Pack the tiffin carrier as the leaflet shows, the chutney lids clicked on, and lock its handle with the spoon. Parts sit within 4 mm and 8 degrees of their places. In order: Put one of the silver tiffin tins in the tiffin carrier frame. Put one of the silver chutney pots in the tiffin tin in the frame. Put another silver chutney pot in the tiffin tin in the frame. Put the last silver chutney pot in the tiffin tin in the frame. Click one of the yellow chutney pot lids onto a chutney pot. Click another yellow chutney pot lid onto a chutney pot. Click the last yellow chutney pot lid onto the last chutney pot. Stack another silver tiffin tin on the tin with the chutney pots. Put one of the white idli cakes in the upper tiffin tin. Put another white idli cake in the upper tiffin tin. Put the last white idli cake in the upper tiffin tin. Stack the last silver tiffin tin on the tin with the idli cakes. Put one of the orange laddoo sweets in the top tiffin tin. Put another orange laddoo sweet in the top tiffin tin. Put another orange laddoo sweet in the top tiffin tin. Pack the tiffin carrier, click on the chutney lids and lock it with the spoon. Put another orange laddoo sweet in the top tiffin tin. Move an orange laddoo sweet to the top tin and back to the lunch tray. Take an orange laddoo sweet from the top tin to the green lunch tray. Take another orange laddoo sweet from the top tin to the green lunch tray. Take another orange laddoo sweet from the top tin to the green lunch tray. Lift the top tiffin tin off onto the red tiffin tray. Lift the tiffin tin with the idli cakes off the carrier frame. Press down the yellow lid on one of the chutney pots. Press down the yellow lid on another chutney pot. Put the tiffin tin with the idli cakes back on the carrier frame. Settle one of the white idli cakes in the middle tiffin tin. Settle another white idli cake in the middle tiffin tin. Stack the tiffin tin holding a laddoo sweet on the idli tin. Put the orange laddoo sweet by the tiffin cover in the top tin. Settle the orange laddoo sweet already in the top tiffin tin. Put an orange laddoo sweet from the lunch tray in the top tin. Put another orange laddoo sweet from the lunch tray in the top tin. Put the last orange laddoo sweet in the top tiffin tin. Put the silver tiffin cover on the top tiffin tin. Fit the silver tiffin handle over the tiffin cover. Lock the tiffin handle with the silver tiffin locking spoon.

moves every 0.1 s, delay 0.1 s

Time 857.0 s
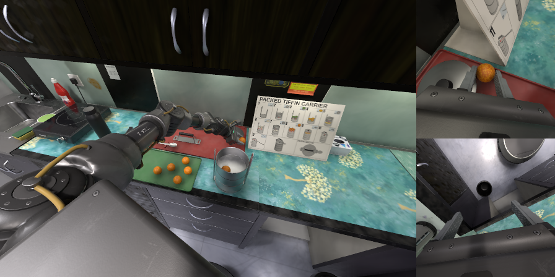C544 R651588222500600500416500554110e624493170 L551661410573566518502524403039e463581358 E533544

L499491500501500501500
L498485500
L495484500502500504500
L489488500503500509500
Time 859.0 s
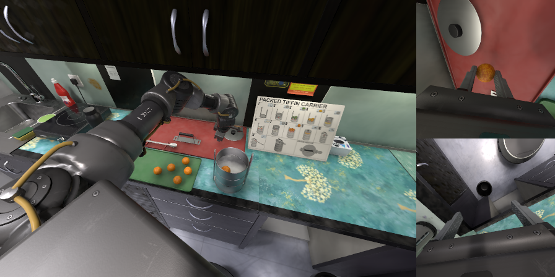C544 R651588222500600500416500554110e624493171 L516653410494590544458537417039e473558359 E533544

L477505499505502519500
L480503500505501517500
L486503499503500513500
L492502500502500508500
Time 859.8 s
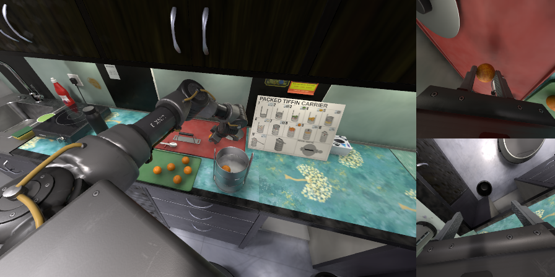C544 R651587222500600500416500554110e623493170 L505654410468579552445529421039e484562355 E533544

hold
L500502499
L500505499
L500510500
L500514500
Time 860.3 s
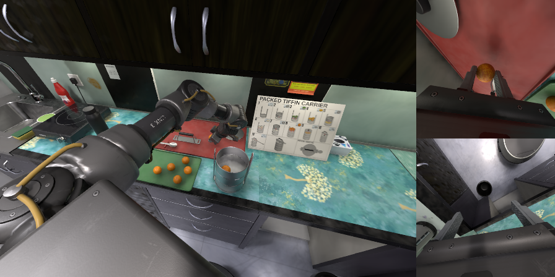C544 R651587222500600500416500554110e623493170 L505655410468579551445529421039e484563355 E533544

L500514500
L500511499
L500506500
L500504500
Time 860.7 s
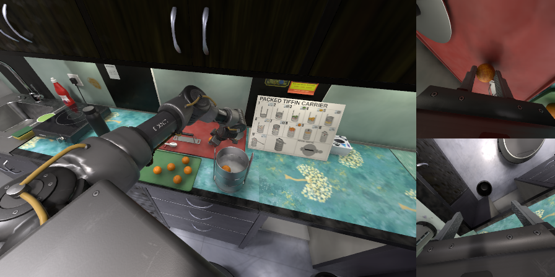C544 R651587222500600500416500554110e623493170 L505660410467579551445529421039e485567354 E533544

hold
hold
L500501500500500500500
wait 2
L500501500500500500510
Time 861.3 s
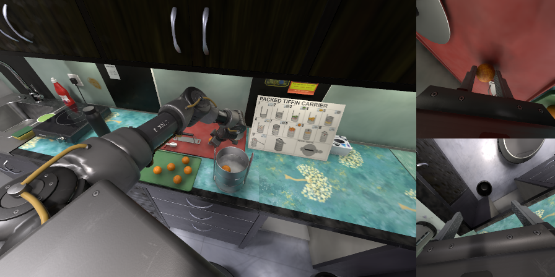C544 R651587222500600500416500554110e623493170 L505661410467579552445529421039e486567354 E533544

L500501500500500500509
hold
hold
hold
hold
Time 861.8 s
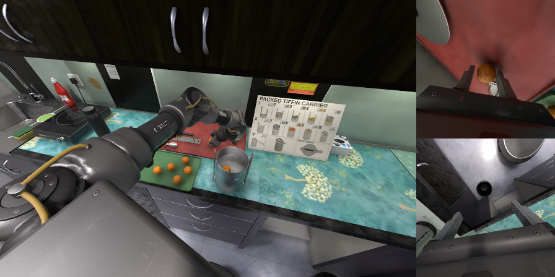C544 R651587222500600500416500554110e623493170 L505661410467579552445529421048e486568354 E533544

L500500499499500499500e497501501
Le493501503
L499500500497501496500
L500500501495503493500
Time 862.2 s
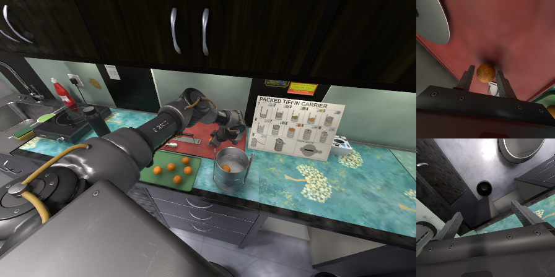C544 R651588222500600500416500554110e624493171 L505662410468580551446529421048e485569354 E533544

L499499501492504490500
L499499499489505487500
L499499499487506486500
L500498500486506485500
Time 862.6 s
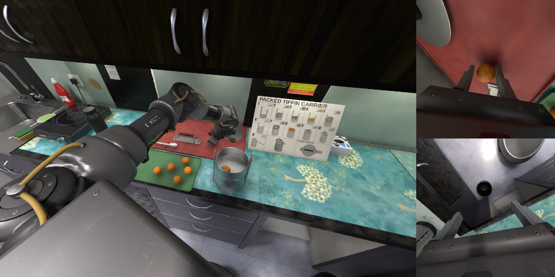C544 R651588222500600500416500554110e624493170 L505662410480587544445527421048e475565358 E533544

L501499500486507486500
L500498500485507486500
L500499500485508486500
L499499500485507487500
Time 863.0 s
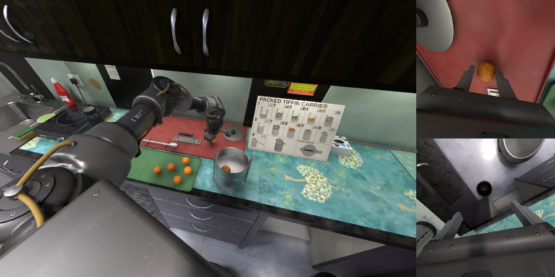C544 R651588222500600500416500554110e624493170 L505661409500596528443523421048e462562362 E533544

L500500500485508488500
L499499500484508488500
L500500500485508489500
L499500500487506491500
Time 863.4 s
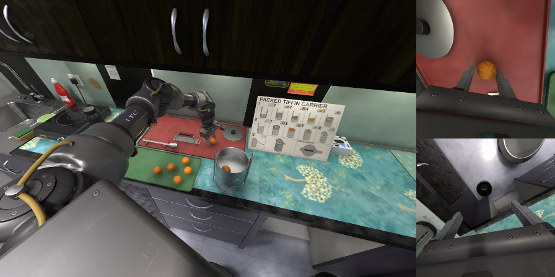C544 R651588222500600500416500554110e624493170 L505661410518598508438517423048e457564362 E533544

L501499500491505494500
L500499500494503496500
hold
hold
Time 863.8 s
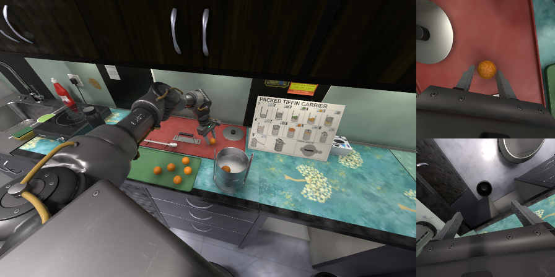C544 R651588222500600500416500554110e624493170 L505661410527596493434513426048e461567361 E533544

hold
L500500500500500500486
hold
hold
hold
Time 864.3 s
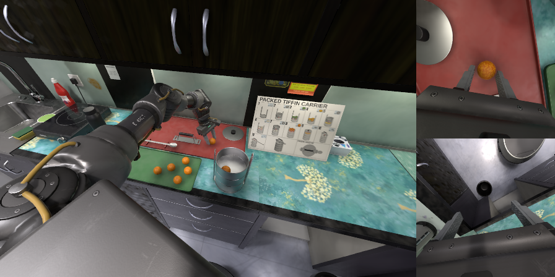C544 R651588222500600500416500554110e624493170 L505661410527596492434513426040e461567361 E533544

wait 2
L500499500500500500495
L500497500
L500495500
L499495500502500501500
L499495500505500503500
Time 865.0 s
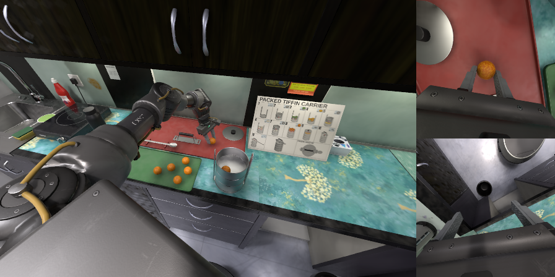C544 R651588222500600500416500554110e624493170 L505660410527596492434512426039e461567361 E533544

L500497500509500507500
L501498500512500510500
L500499499514500512500
L500499499515500512500
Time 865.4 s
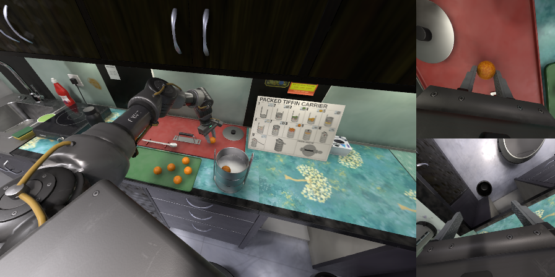C544 R651588222500600500416500554110e624493170 L505659410520598502433515427039e459563362 E533544

L500498500516500513500
L500499500516500513500
L500499500516500513500
L500499499516500513500
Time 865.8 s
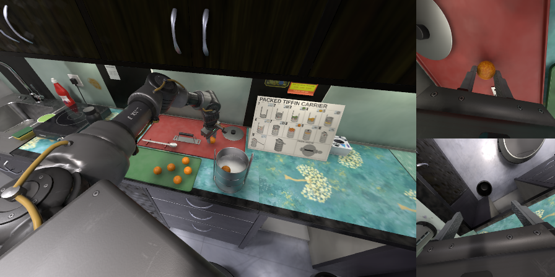C544 R651588222500600500416500554110e624493170 L505659410503597522430518431039e461559362 E533544

L500499499517501513500
L501499499517501513500
L500500499516501513500e526509493
L501500499515501512500e523515493
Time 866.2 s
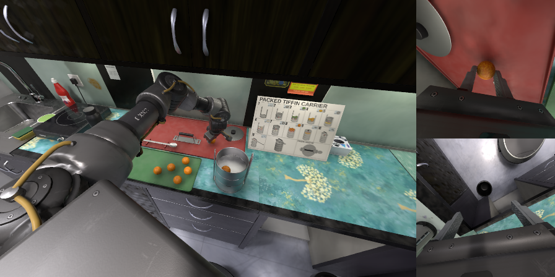C544 R651588222500600500416500554110e624493170 L505658409488590543426521435039e469559360 E533544

L500500500512501511500
L500500500510501508500
L500501500506501505500
L500505499
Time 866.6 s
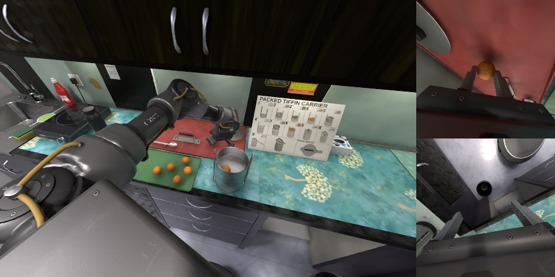C544 R651588222500600500416500554110e623493170 L505658409477579557423521440039e477563358 E533544

L500506500501500501500
L500505500
hold
L500501500
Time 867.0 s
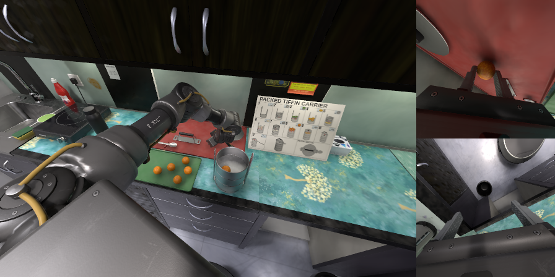C544 R651588222500600500416500554110e624493170 L505660409475576560422521441039e479565357 E533544

hold
hold
L500500500500500500510
hold
hold
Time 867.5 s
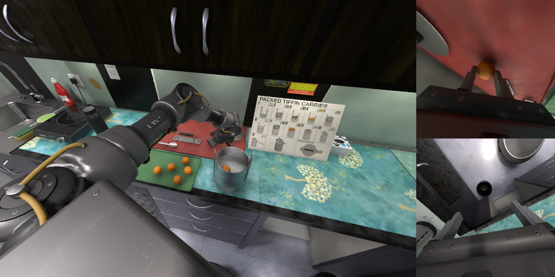C544 R651588222500600500416500554110e624493170 L505660409475576560422521441041e479566357 E533544

hold
L500500500499499500500
L500500500498498499500
L500500500496494497500
L500499500493488495500
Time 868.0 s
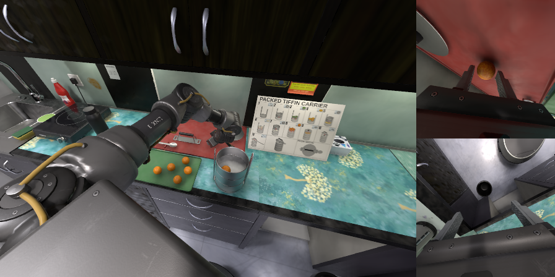C544 R651588222500600500416500554110e624493170 L506660409475577558423520440049e479566357 E533544

L500499499489482493500
L500499499487479491500
L500500499486477489500
L500500499486477488500
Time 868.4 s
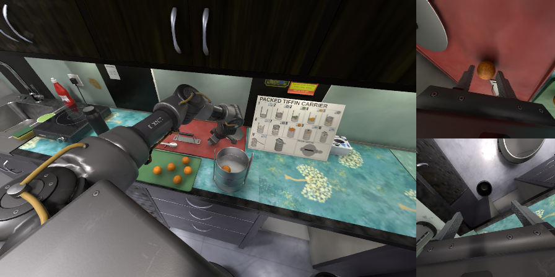C544 R651588222500600500416500554110e624493170 L506660409471586543439518423049e481567356 E533544

L500500500487477486500
L500499500488477486500
L500499500489478485500
L501499499490478485500e506507495
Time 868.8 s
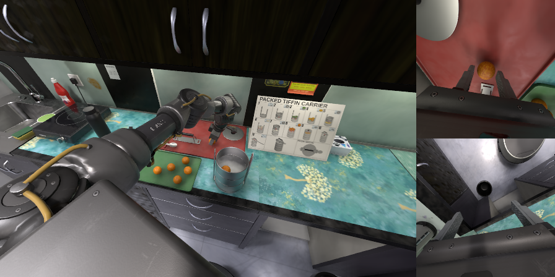C544 R651588222500600500416500554110e624493170 L505660409478596519468511406049e484569354 E533544

L500499500492480485500
L500499501493483487500
L499500501495488490500e489500505
L500500500497493494500
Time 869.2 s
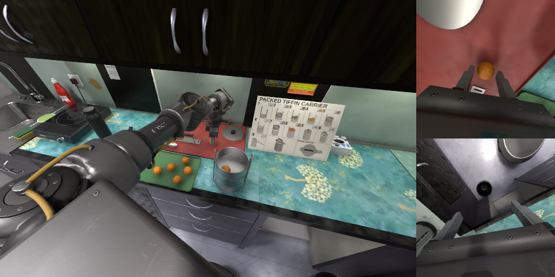C544 R651588222500600500416500554110e624493170 L506660409494600503495503400049e484572354 E533544

L500499500499496497500
hold
hold
hold
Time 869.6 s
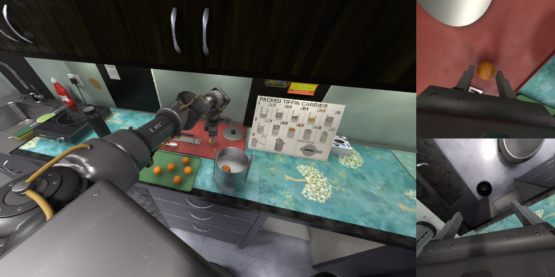C544 R651588222500600500416500554110e624493170 L506659409500600500503500400049e482571355 E533544

L500500500500500500485
hold
hold
hold
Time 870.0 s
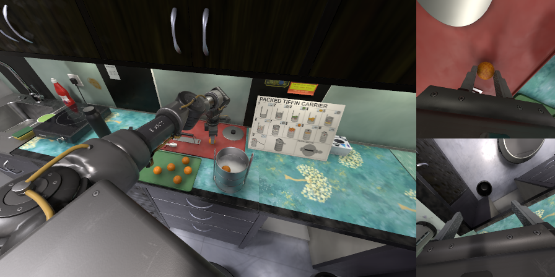C544 R651588222500600500416500554110e624493170 L506659409500600500503500400037e482571355 E533544

hold
L499497500
L499494499
L498488495e475483511
L496483488500499500500e460477516
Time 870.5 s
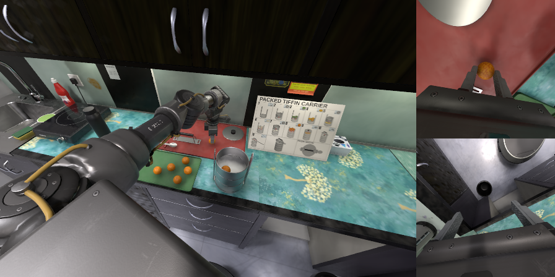C544 R651588222500600500416500554110e624493170 L506658409499600500503500400037e481570355 E533544

L492481476500497499500e444476519
L489483466500496499500e441481515
L487484457500495499500e442480510
L485485449499494500500e450478505
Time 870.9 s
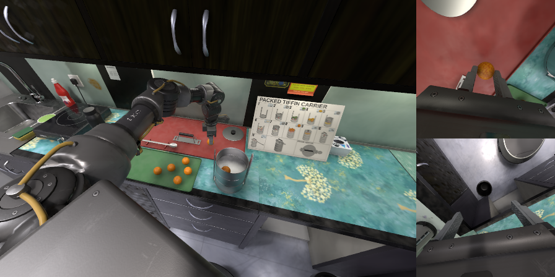C544 R651588222500600500416500554110e624493170 L503652399500600501506501400037e462562361 E533544

Re500499501 L484485444499493500500e458474502
Re500499501 L483486442498492500500e465478500
L484485442498492500500e469481499
L485484443498491500500e476481498
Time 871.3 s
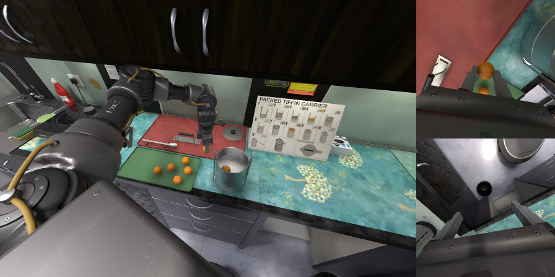C544 R651588222500600500416500554110e624493171 L497646379500600501516501401037e444553363 E533544

L486482444499489501500e482483498
L488479445499487501500e490482497
L492474448499485501500e497475497
L497468450499482501500e505469497
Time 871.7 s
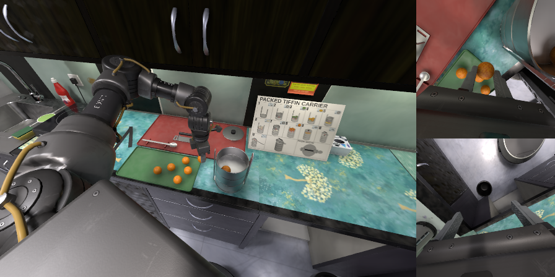C544 R651588222500600500416500554110e624492170 L492638358501600501531501405037e437546362 E533544

L506461456499480501500e514460496
L514457462499478501500e521456494
L524456469498477501500e528457492
L531459474499479501500e534464491
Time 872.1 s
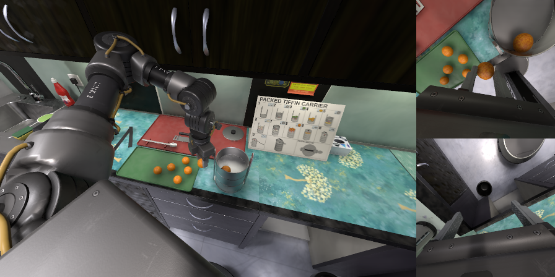C544 R651588222500600500416500554110e624493171 L495623342501600501555501416037e441533360 E533544

L537468483499481501500e538472491
L541478493500483500500
L544492506499485500500
L545503519500486500500
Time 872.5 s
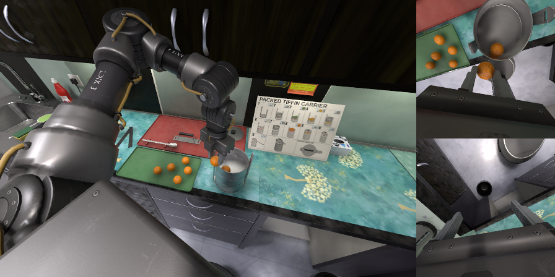C544 R651588222500600500416500554110e624493171 L509612336500600501574500432037e454522357 E533544

L538511525500489500500
L531514526500492499500
L520511519500495499500
L511507512
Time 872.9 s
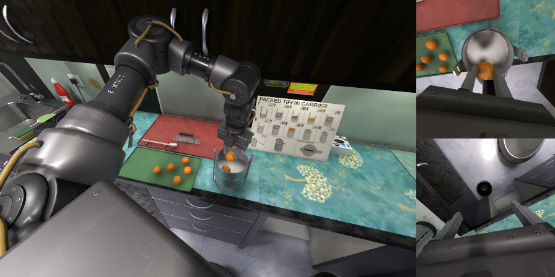C544 R651588222500600500416500554110e623493170 L523616345500600499582500443037e466525356 E533544

L504503506501499500500
hold
hold
hold
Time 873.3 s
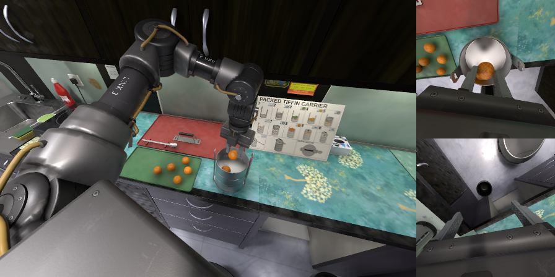C544 R651588222500600500416500554110e624493171 L525617347500600500583500445037e469526356 E533544

L500503500
L500507501
L500514501
L500520500
L500524500e505512502
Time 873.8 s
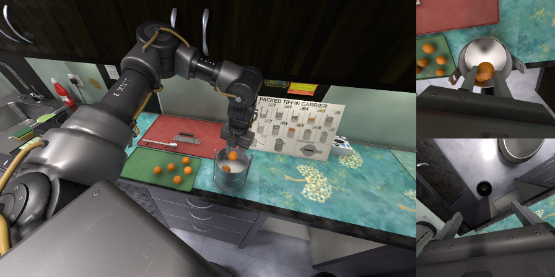C544 R651588222500600500416500554110e624493171 L525620348500600500583500445037e469528357 E533544

L500524500e505513502
L500519500
L500515499
L499510500
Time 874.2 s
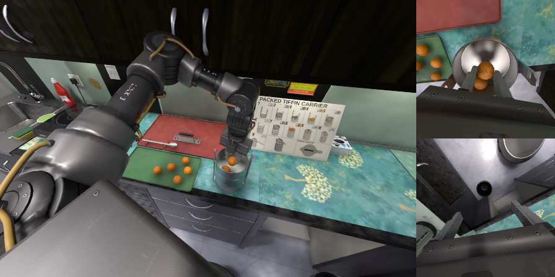C544 R651588222500600500416500554110e623493170 L525628347500600500583500445037e471533358 E533544

L499506500
L500503500
L500501500
hold
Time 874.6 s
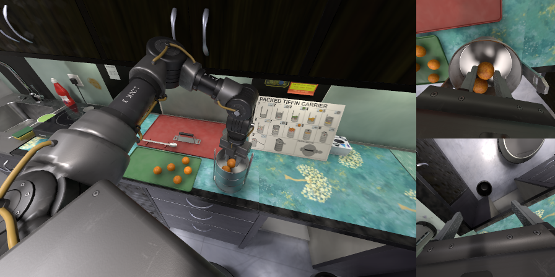C544 R651588222500600500416500554110e624493171 L525631347500600500583500445037e471536358 E533544

hold
L500500500500500500510
L500500500500500500509
hold
hold
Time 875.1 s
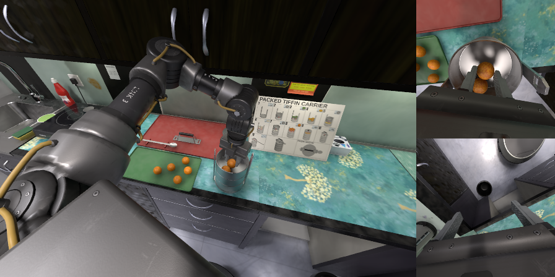C544 R651588222500600500416500554110e624493171 L525632347500600500583500445044e471536358 E533544

L500498500
L500494500
L498489498
L495485495500501500500
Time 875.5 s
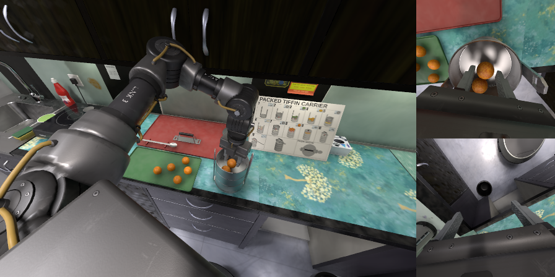C544 R651588222500600500416500554110e624493170 L525631347500600500583500445046e471535358 E533544

L490486489500503500500
L486491483500505500500
L485499482500506500500
L486507484500505500500
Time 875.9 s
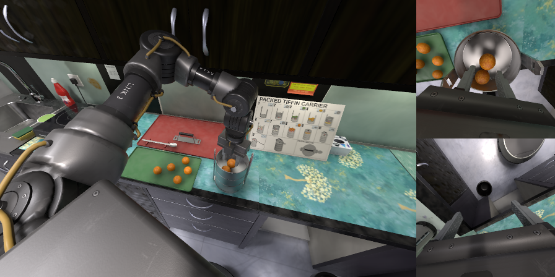C544 R651588222500600500416500554110e624493171 L522626344500600500581500442046e468532358 E533544

L491512489500503500500
L495515495
L499513499
L500510500
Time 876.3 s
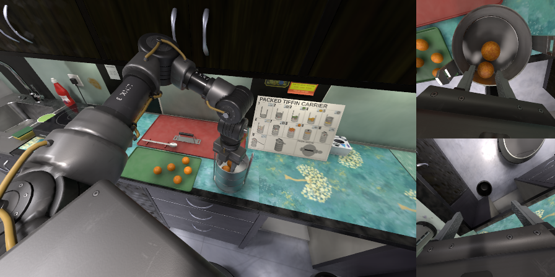C544 R651588222500600500416500554110e624493171 L518630339500600501578500438046e467534359 E533544

hold
L500502500
hold
hold
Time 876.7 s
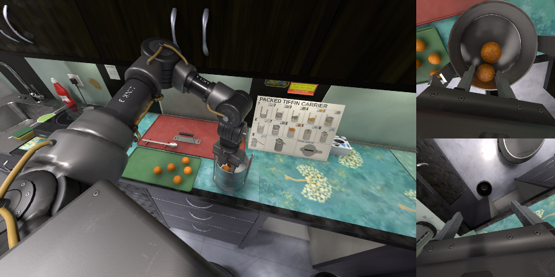C544 R651588222500600500416500554110e624493171 L518632339500600500578500438046e468536359 E533544

hold
L500500500500500500488
hold
hold
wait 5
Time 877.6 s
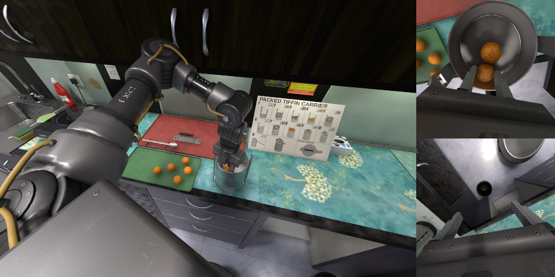C544 R651588222500600500416500554110e624493171 L518632339500600500579500438038e468536359 E533544

hold
L499500500500500500495
L499499500
L500498500
L501497500
L502498501
L503500501
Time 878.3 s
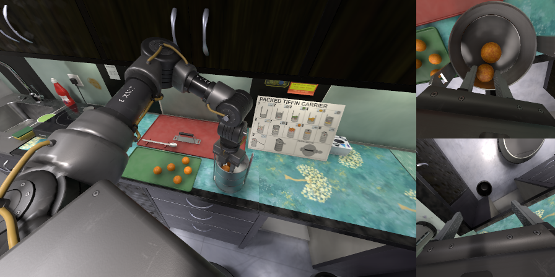C544 R651588222500600500416500554110e624493171 L518632339500600500579500438038e468536359 E533544

hold
L501502500
hold
hold
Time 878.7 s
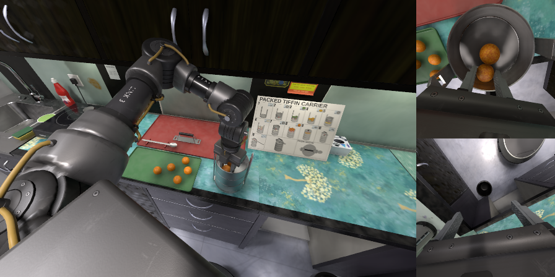C544 R651588222500600500416500554110e624493171 L519632340500600500579500438038e468536359 E533544

hold
L500500500500500500510
L500500500500500500503
hold
hold
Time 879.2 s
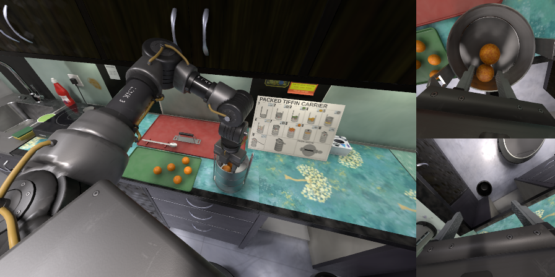C544 R651588222500600500416500554110e624493171 L519632340500600500579500438048e468536359 E533544

L499499500
L499496500
L500492500e500491498
L500484500
